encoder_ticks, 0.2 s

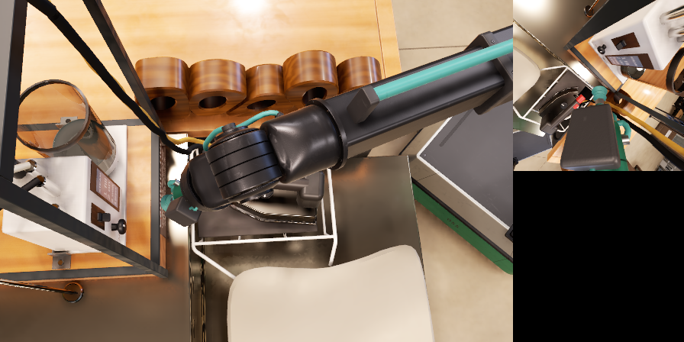R joints -67 102 203 212 -13 -71 -42, 467 882 263, 39 39 -83, 84 23 50, 40. Torso joints 617. Camera 272 914 951, 19 -20 -96, -74 -67 -1
1285,3209,203,212,1904,1242,1575,40,617

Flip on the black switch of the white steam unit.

1284,3198,203,212,1886,1286,1682,40,617
